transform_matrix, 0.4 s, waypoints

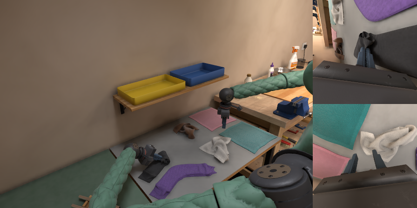R 659 -300 133, 0 0 -100, -64 77 0, 44. L 758 152 37, -9 -80 -60, 7 60 -80, 3. Camera -49 678 856, 75 -50 -43, -57 -82 -6
right matrix: -0.767 -0.642 0.000 0.659 -0.642 0.767 0.003 -0.300 -0.002 0.003 -1.000 0.133; gripper: 0.044
left matrix: -0.994 0.067 -0.086 0.758 0.109 0.596 -0.796 0.152 -0.002 -0.800 -0.600 0.037; gripper: 0.003

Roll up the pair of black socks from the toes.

right matrix: -0.766 -0.643 0.000 0.659 -0.643 0.766 0.005 -0.301 -0.003 0.004 -1.000 0.133
left matrix: -0.995 0.061 -0.084 0.758 0.104 0.588 -0.802 0.154 0.000 -0.807 -0.591 0.035; gripper: 0.000
